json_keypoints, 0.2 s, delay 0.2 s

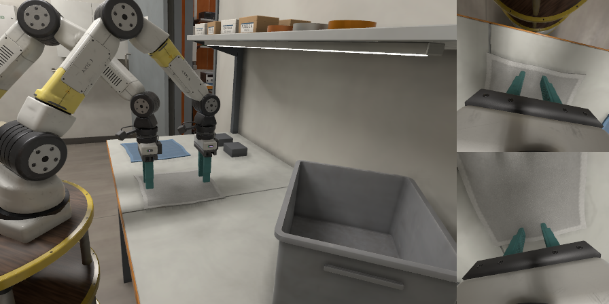R 508 -423 35, 0 0 -100, 72 69 0, 41. L 374 -281 36, 0 0 -100, 72 69 0, 40. Camera -386 -834 473, 89 32 -33, 36 -93 6
{"right": {"points": [508.4, -422.8, 155.2, 486.2, -444.1, 35.3, 530.2, -401.9, 35.2]}, "left": {"points": [374.8, -280.9, 155.6, 396.1, -260.4, 35.5, 352.7, -301.9, 35.7]}}

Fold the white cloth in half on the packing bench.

{"right": {"points": [508.1, -422.1, 152.6, 485.9, -443.4, 32.7, 529.8, -401.3, 32.6]}, "left": {"points": [374.6, -280.8, 154.3, 395.9, -260.4, 34.2, 352.5, -301.8, 34.5]}}
